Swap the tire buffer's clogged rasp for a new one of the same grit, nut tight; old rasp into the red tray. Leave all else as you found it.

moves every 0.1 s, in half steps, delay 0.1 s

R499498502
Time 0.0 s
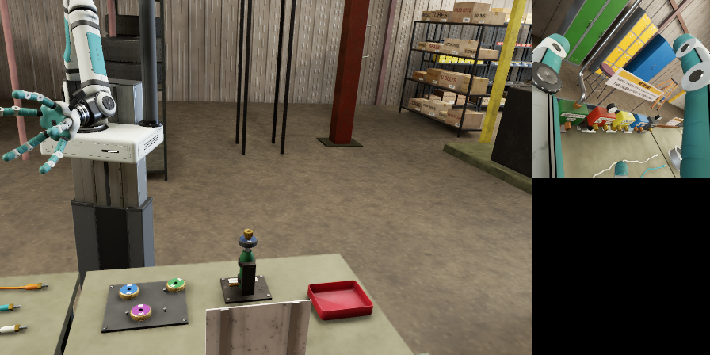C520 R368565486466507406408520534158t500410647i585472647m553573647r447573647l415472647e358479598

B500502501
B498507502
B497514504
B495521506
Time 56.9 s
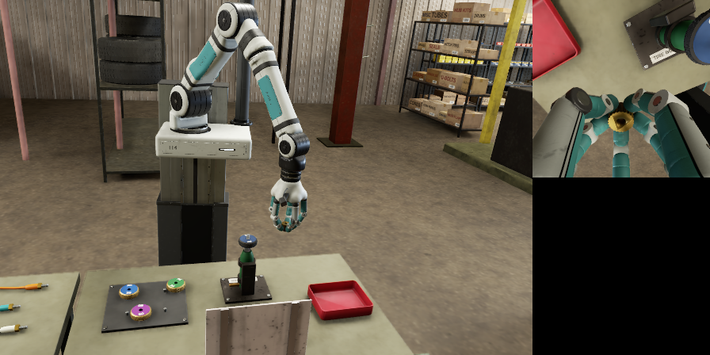C520 R526647542499600500462500593021t500481646i517494646m511515647r489515646l482494646e482503585

R501602504
R497600503500502497500
R496598501499502499500
R496586501
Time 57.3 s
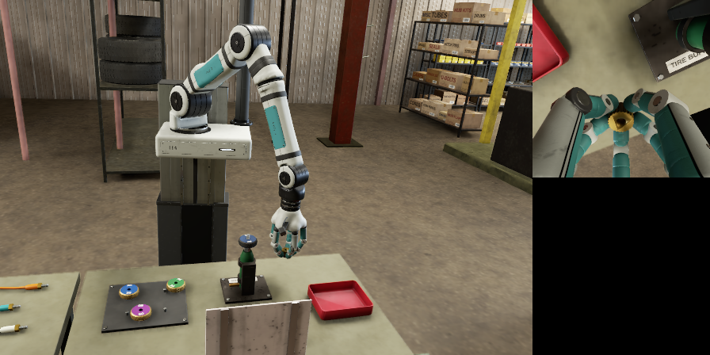C520 R526670542499600500464500593021t500481646i517494646m511515647r489515646l482494646e491517576

R497570503
R497550503
R499534501
R499518501
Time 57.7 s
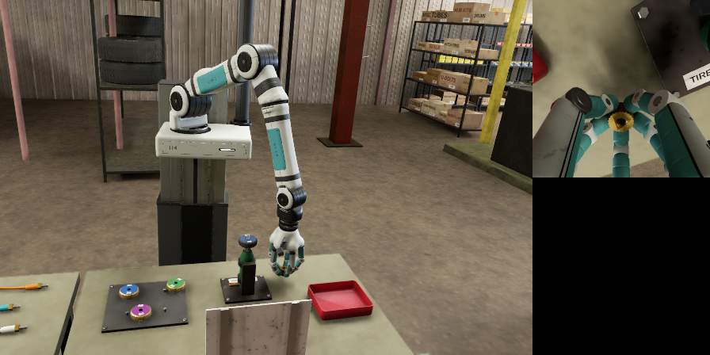C520 R526683542499600500464500593021t500481646i517494646m511515647r489515646l482494646e495527572

hold
hold
hold
hold
R497508503i487504492m492488492r510490492
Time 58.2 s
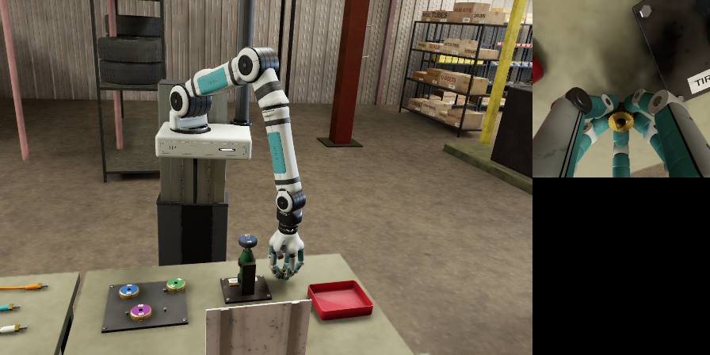C520 R526683542499600500464500593021t500481646i517494646m511515647r489515646l482494646e496528572

R497516503
R499516501
R499512501l512503494
hold
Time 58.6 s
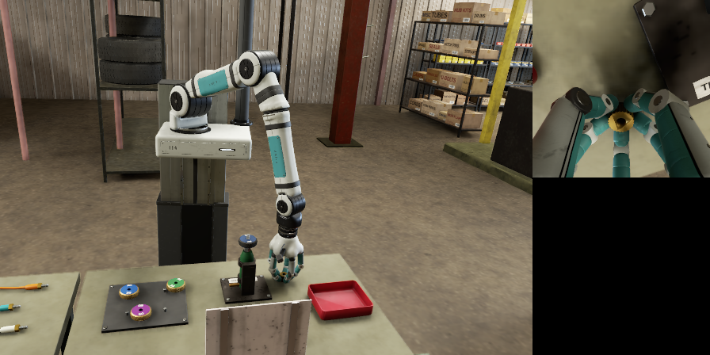C520 R526687542499600500464500593021t500481646i518494646m511515647r489515646l482494646e497531571

R499500501
hold
hold
Rt500507497i490503495m493492495r507492495l509502496
R496500501500502500500t500503499i496501499m497497499r502497499l503501499
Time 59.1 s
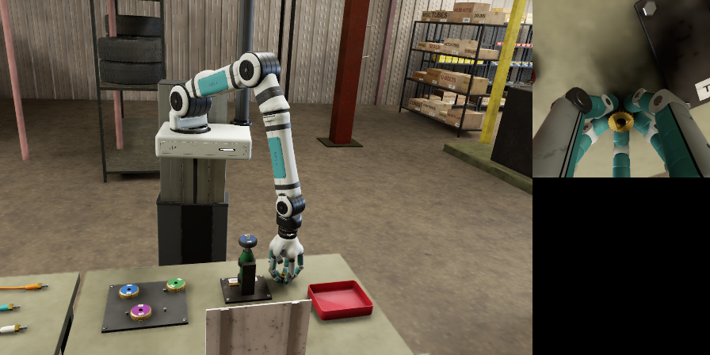C520 R526687542500600500464500593021t500481646i518494646m511515647r489515646l482495646e497531571

Rt500499500i501500500m501500500r500501500l499500500
R499500501500502500500m501500500
R499500501500504500500t500499499i501500499m501500499r500501499
R497496503m500501500r499501500l499499500
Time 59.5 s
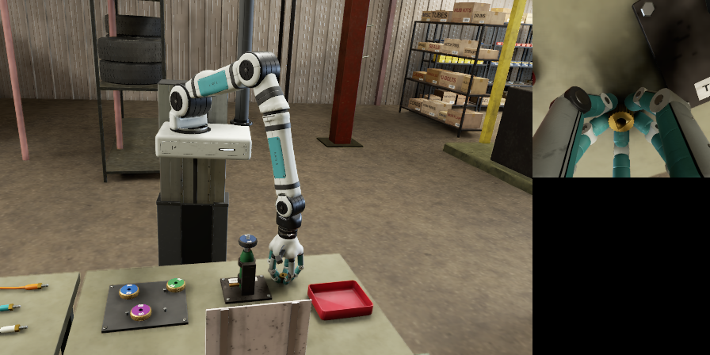C520 R526687542499600500466500594025t500479647i519494646m513516647r489517646l481494646e497531571

R497482503t500497500i503499500m501502500r498502500l497499500
R499460501t500493500i507498500m504507499r496505500l493497500
R499434501t500490500i509497500m506509499r494508500l490497500
R497416503500502500500t500489500i511496500m507510500r493510500l489496500
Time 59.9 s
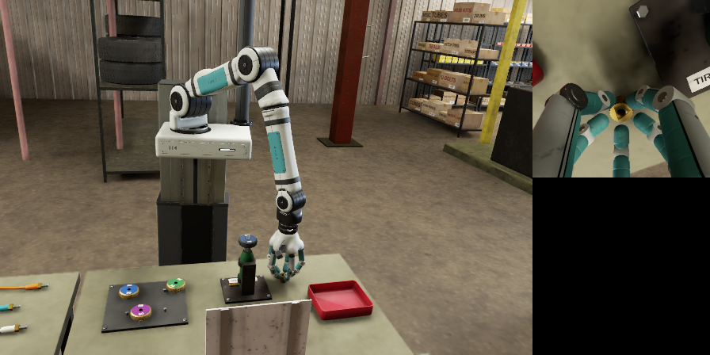C520 R526679542500600499466500594036t500473646i525492646m515521646r485521646l475492646e494524573

R498404504500512500500t500489500i511496500m507510500r492510500l488496500
R500398503500522500500t500489500i512496500m507510500r492510500l488496500
R499396501500530500500t500492500
R497400500500534500500
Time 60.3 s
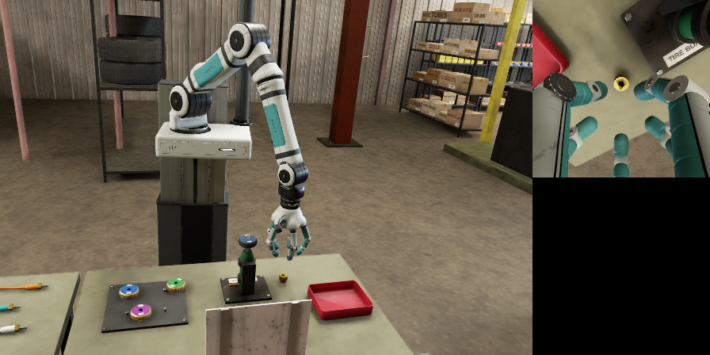C520 R526657542500600499481501598063t500460646i537488646m523532646r477532646l462488646e486509581

R492408500501536499500
R486416496503536500500
R476430492501536501500
R467444487500536500500
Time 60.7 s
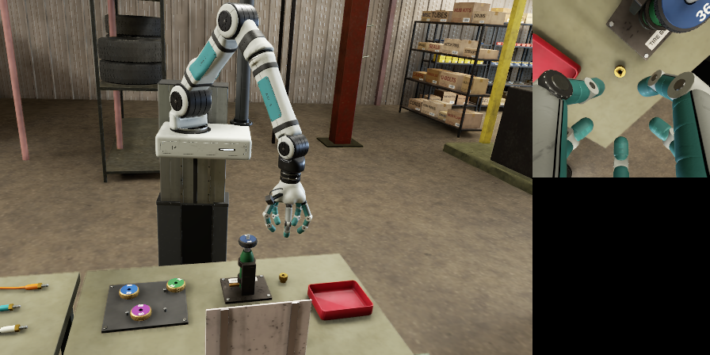C520 R524639541500600500509500600067t500458646i539487646m525534646r475534646l460487646e477498588

R457460482500536500500
R452472479500536500500
R445484477500536500500
R442492477500536500500
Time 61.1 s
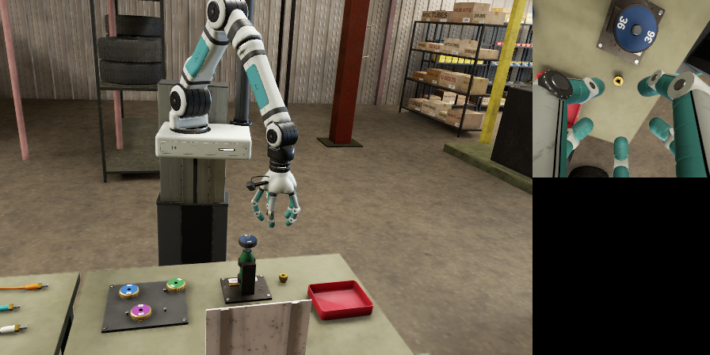C520 R513633536500600500537500593067t500458646i539487646m525534646r475534646l460487646e470494589

R439496474501536501500
R438502472500534503500
R440524475499530501500
R450544480500524500500
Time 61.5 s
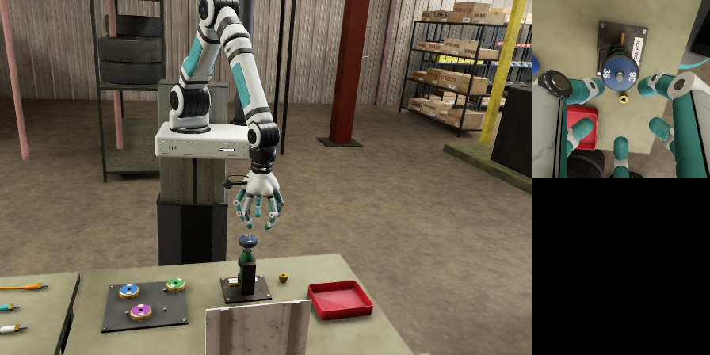C520 R500635530500600500559500580067t500458646i539487646m525534646r475534646l460487646e465494585

R471554488500512500500
R490556495
R497544503
R497528503
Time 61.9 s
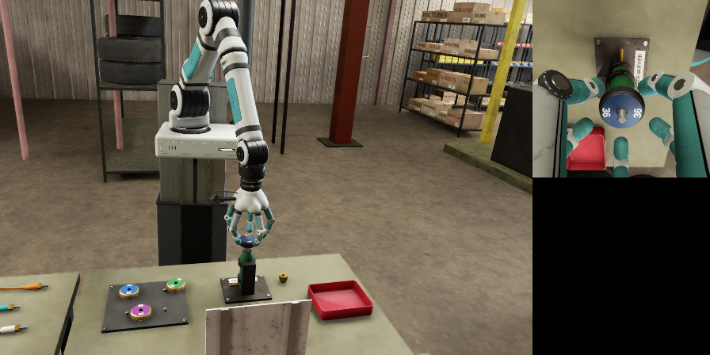C520 R497646528500600500564500577067t500458646i539487646m525534646r475534646l460487646e467499578

R497512503
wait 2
Rt500501500i499500500m499499500r501499500l501500500
Rt500505500i496501500m498497500r503497500l504501500
hold
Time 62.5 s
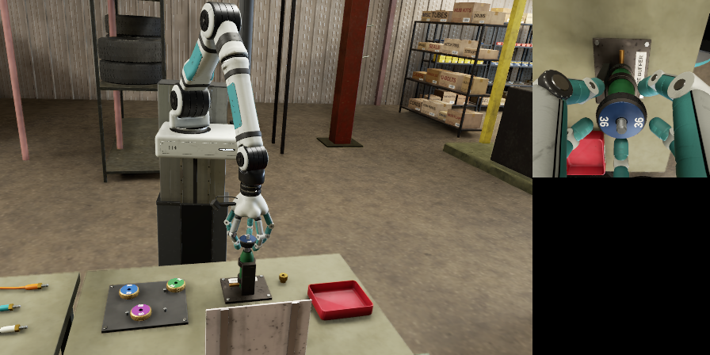C520 R497648528500600500564500577067t500459646i539487646m524533646r476533646l460487646e468500577

Rt500505500m498497500r502497500l504501500
Rt500505500i496501500m498497500r502497500l504501500
Rt500504500m498497500r502497500l504501500
Rt500504500i496501500m498497500r502497500l504501500
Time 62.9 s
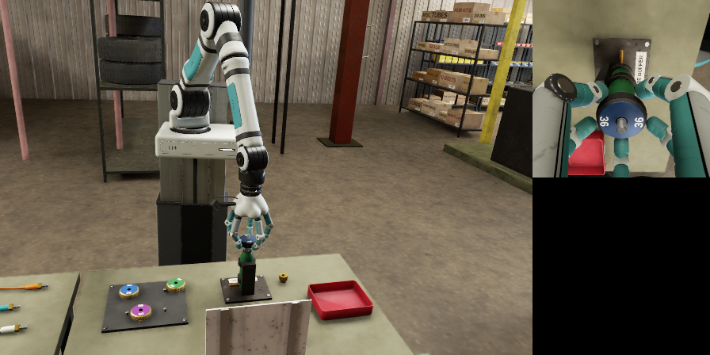C520 R497648528500600500564500577056t500465646i535488646m522530646r478530646l465489646e468500577

Rt500499500i496501500m498497500r502497500l504501500
Rt500499500i496502500m500501500r500501500l504501500
Rt500503499i498501499m498498499r502498499l502501499
Rt500508498i492503497m495493497r505493497l508503497
Rt500512496i487505495m491488495r509488495l513505495
Rt500511496i485505494m491487494r509487494l515505494
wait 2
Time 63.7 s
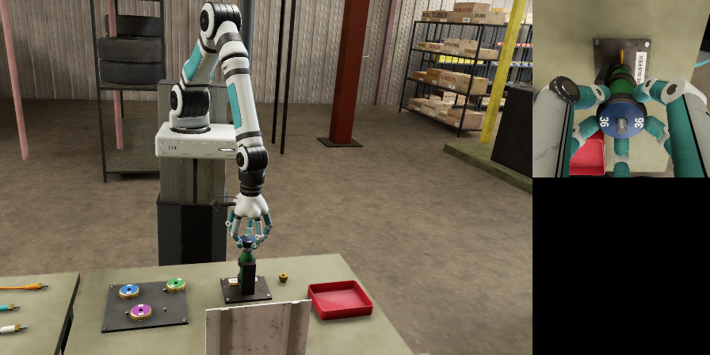C520 R497648528500600500564500577051t500468646i531490646m520528646r480528646l469490646e468500577

R497496503m492488495
R497492503
R497484503
R499478501
R499470501
R497464503
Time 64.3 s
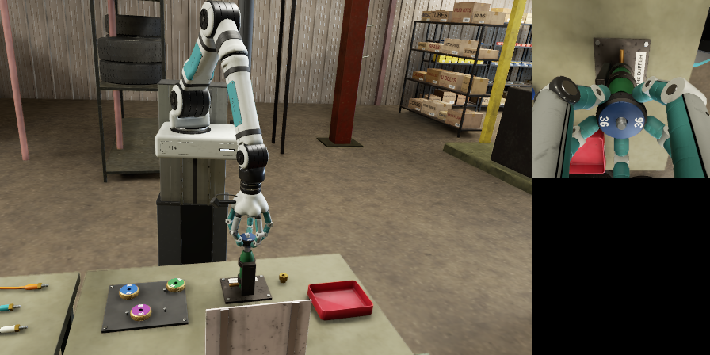C520 R497646528500600500564500577051t500467646i531490646m520528646r480528646l469490646e467498579

R497446503
R504434502
R529434496500496500500
R557448489500492500500
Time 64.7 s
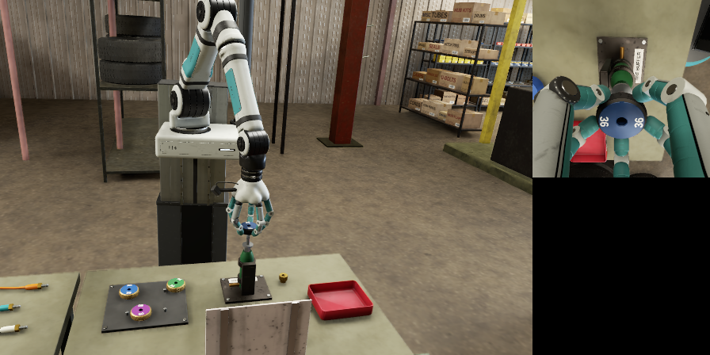C520 R498634528500600500563500577051t500467646i531490646m520528646r480528646l469490646e464493585

R584472483500492500500
R596496481500494500500
R599506481500494500500
R599506481
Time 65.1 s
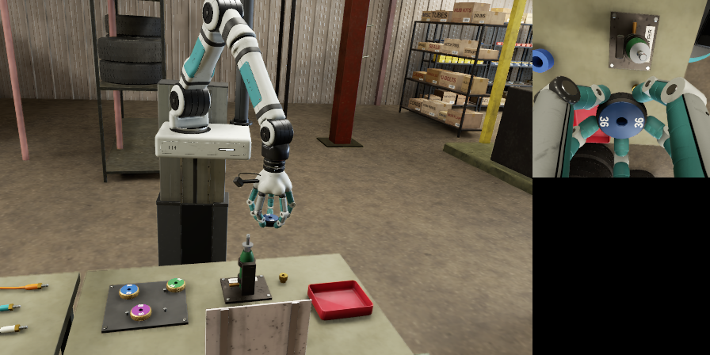C520 R517630524499600500559501581051t500468646i531490646m520528646r480528646l469490646e473499583

R597506483
R596508481
R596516481500502497500
R593526484500504497500
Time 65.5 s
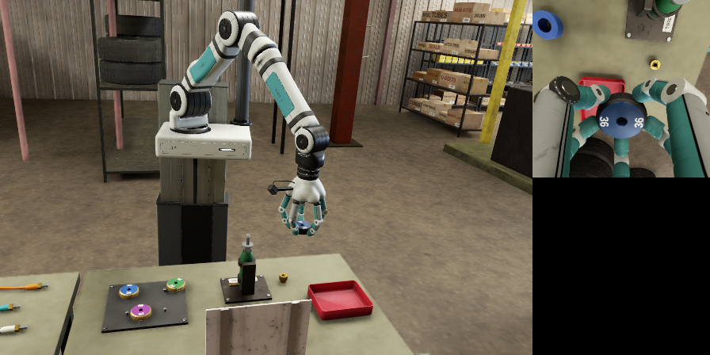C520 R540632519499600500558501581051t500468646i531490646m520528646r480528646l469490646e485510578

R586542485499506499500t500511496i487504495l514503495
R577558484499506499500
R562574488499506499500
R546584491499506499500
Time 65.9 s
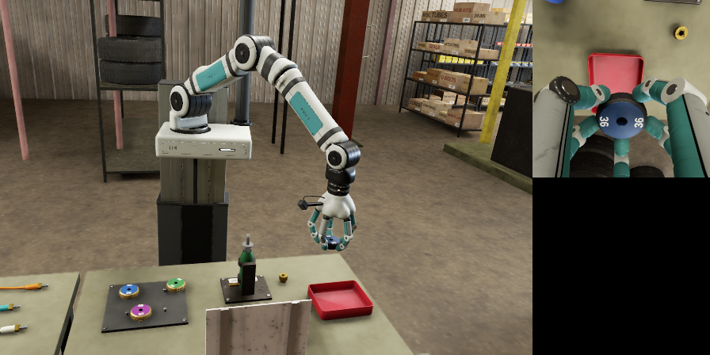C520 R559643515499600500562500579051t500468646i531490646m520528646r480528646l469490646e497528573

R529590496499506499500
R516590499499506499500
R504580499
R500566500
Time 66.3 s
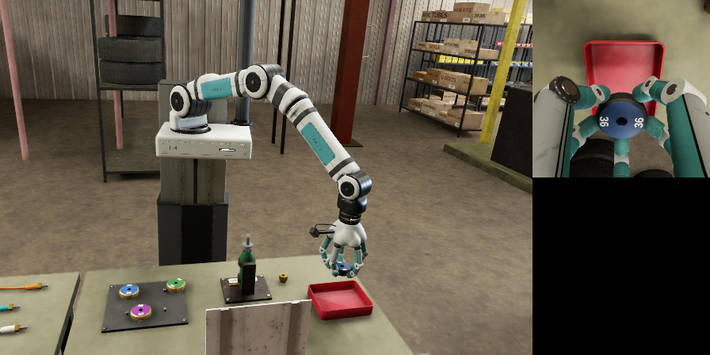C520 R565664514499600500565501576051t500468646i531490646m520528646r480528646l469489646e503544570

R496546501
R497530503
R497514503
hold
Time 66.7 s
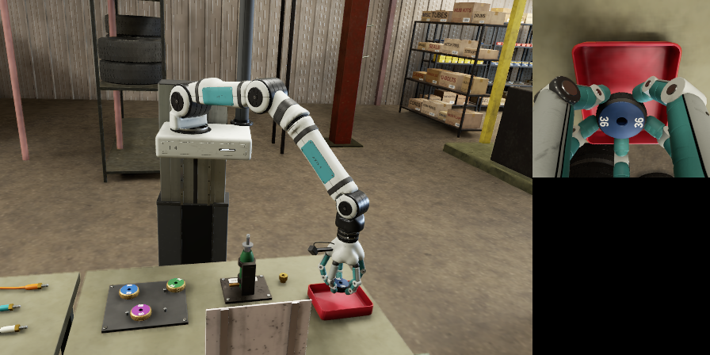C520 R565674514499600500565501576051t500468646i531490646m520528646r480528646l469489646e504550569

hold
R496508504
R497520508
R495532510
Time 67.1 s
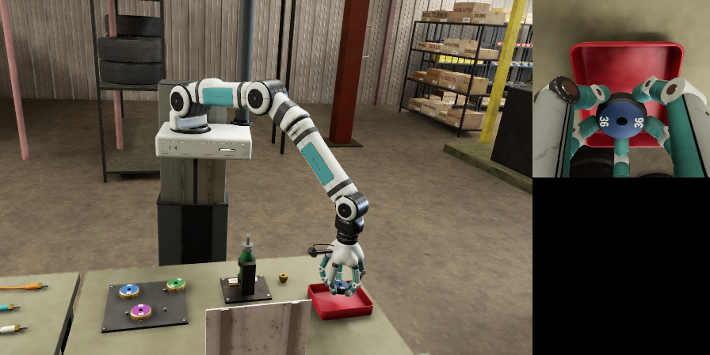C520 R565676515499600500565501576051t500468646i531490646m520528646r480528646l469489646e504552569

R498538507
R497538505
R497532503
R497522503
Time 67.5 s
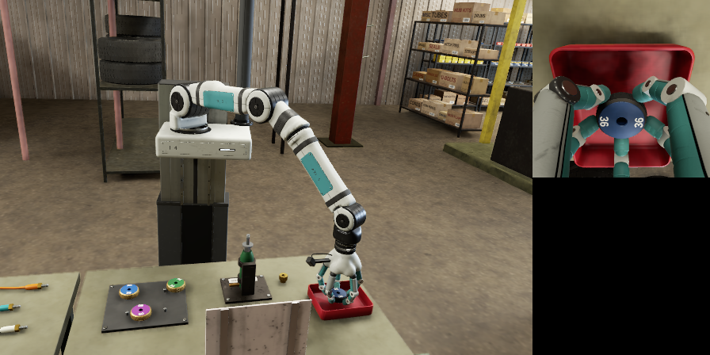C520 R565684516499600500565501576051t500468646i531490646m520528646r480528646l469489646e505559569

R497514503
R499506501
hold
hold
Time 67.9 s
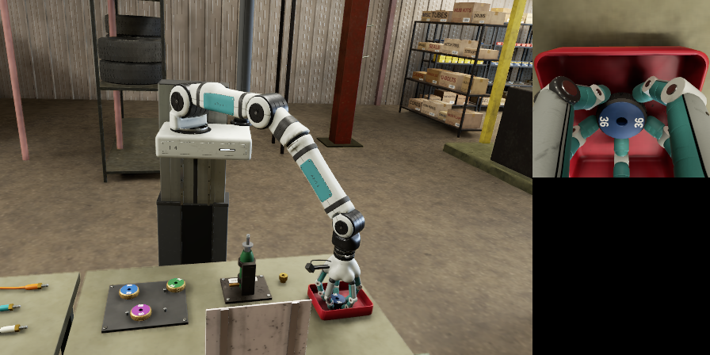C520 R565687515499600500565501576051t500468646i531490646m520528646r480528646l469489646e505561568

Rt500509496i490503496m494491496r506491496l510503496
R497498503500498500500t500503499i496501499m498497499r502497499l504501499
Rt500499500i501500500m500501500r500501500l499500500
R497496503500498500500
R497490503t500499500i501500500m500501500r500501500l499500500
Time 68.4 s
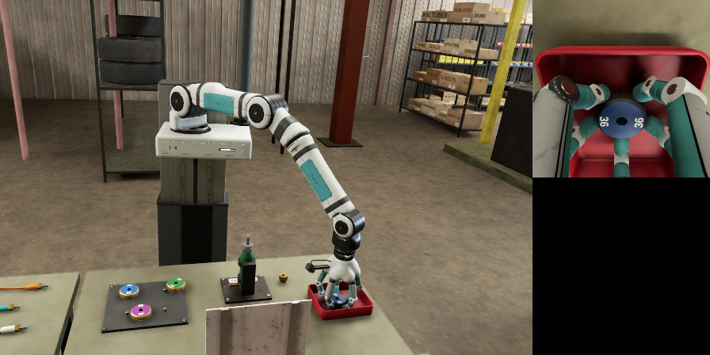C520 R565687516499600500564501577053t500466647i533489646m521529646r480529646l467489646e505561569

R497482503t500499500m501500500r499500500
R499466501t500497500i503499500m502502500r498502500l498499500
R497452500t500496500i503499500m503503500r498503500l497499500
R490436495499500499500m502503500
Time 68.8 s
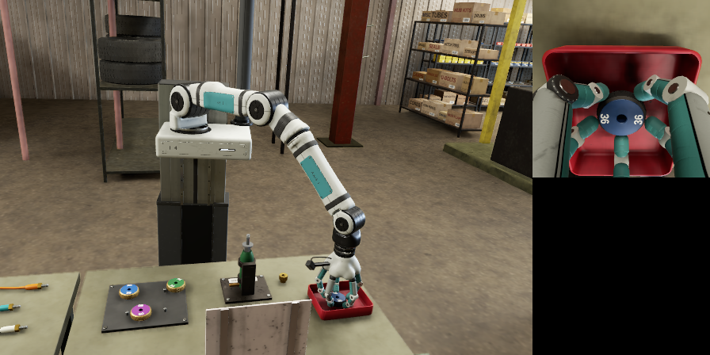C520 R565682516499600500564501577057t500464647i534489646m522530646r478530646l466489646e504555569

R482420492496502496500i502499500m501501500r499501500l498499500
R472398487493502493500t500499500l498499500
R464384484491502490500t500499500
R451380485488504487500i501500500l499500500
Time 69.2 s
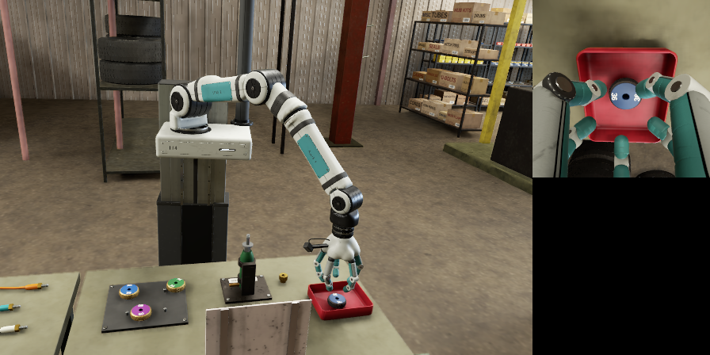C520 R561663513504600495565501576062t500461647i537488646m523532646r477532646l463488646e498533571

R439384485487506488500
R426394486487506488500
R414404485488506489500
R400418487488508492500
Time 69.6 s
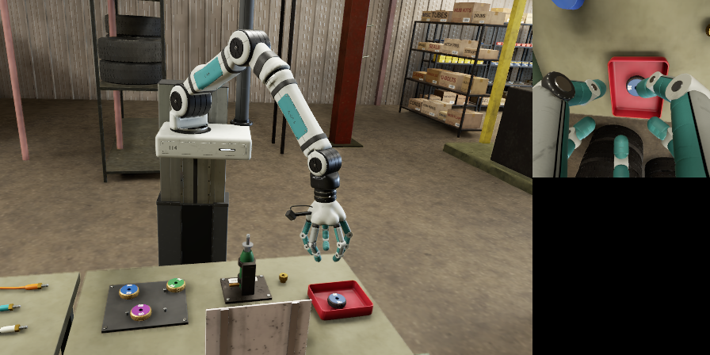C520 R547639509514598485568502573063t500461647i537488646m523532646r477532646l463488646e483509577

R389432490488512492500
R381448493489514494500
R376462496489514497500
R371478497492514500500
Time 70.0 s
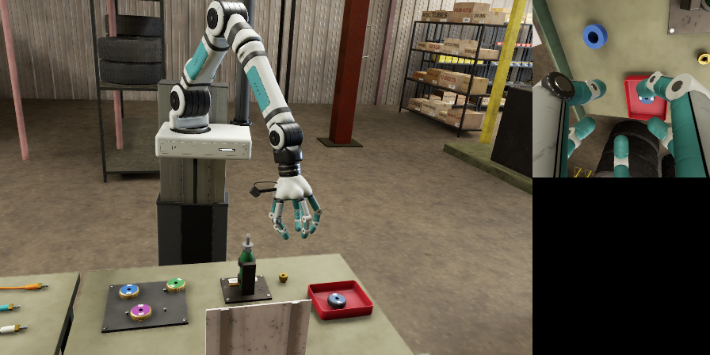C520 R522625506518595474575504567063t500461647i538488646m523532646r477532646l463488646e466495584

R370488498494516500500
R370494498497518503500
R370498498500518503500
R370500498501520504500
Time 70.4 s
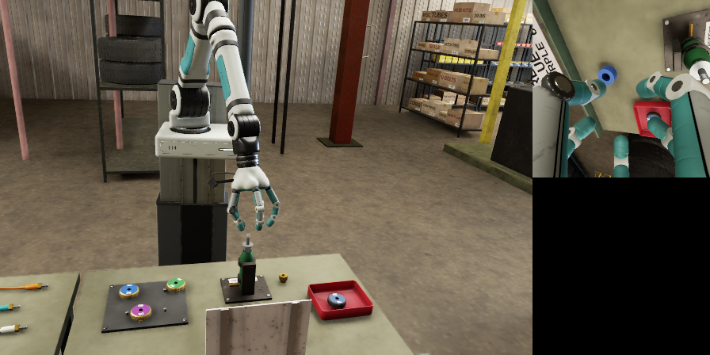C520 R493623505514594469582507557063t500461647i538488646m523532646r477532646l463488646e454489588

R368504500505522506500
R371512503508522506500
R372522501510522505500
R375536504512520505500
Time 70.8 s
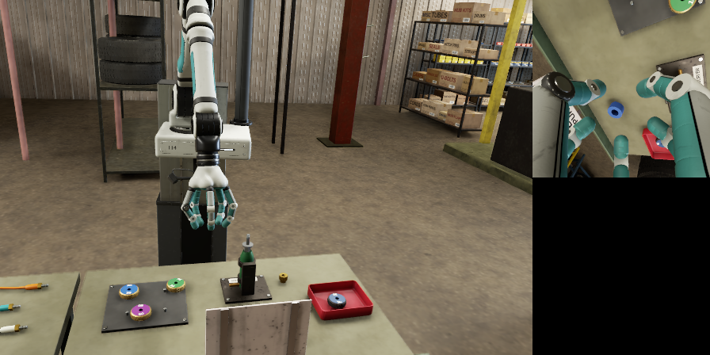C520 R465625505506596471590507543063t500461647i538488646m523532646r477532646l463488646e445488587

R378546507515520505500
R385558509517522504500
R392570511517520504500
R399582513518518502500
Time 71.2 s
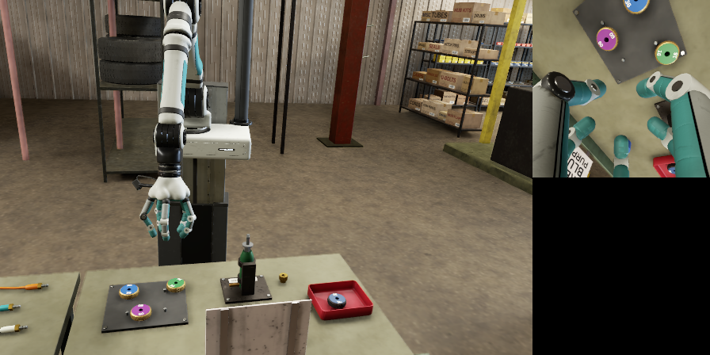C520 R439637507501598482596505529063t500461647i538488646m523532646r477532646l463488646e437494577

R409588515520518501500
R424590517517514501500
R440586516513512499500
R454576514510510499500
